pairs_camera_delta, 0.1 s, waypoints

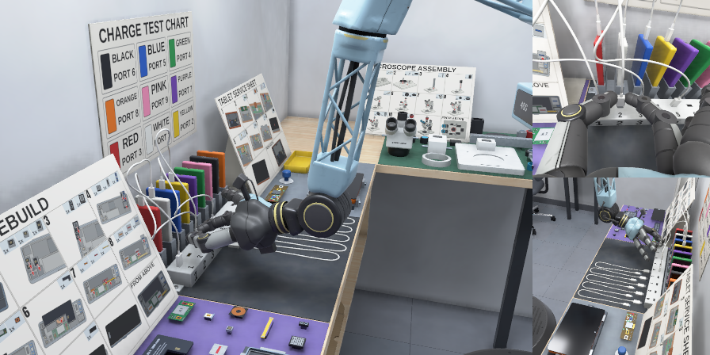R -135 114 1045, -87 20 45, 36 -38 85, 9, tips 0 -18 175, 30 126 155, 0 15 177, -30 125 157. Base. Camera 574, 1 -93 -36

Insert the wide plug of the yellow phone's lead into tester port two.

position x=-9 y=+4 z=+6 rotation rx=+0.1 ry=+0.2 rz=-0.1 grip=-9 thumb thumb_x=+0 thumb_y=+23 thumb_z=-11 index index_x=+0 index_y=+0 index_z=+0 middle middle_x=+0 middle_y=-36 middle_z=-20 ring ring_x=+0 ring_y=+0 ring_z=+0 | base forward=+0 left=+0 turn_left=+0.0
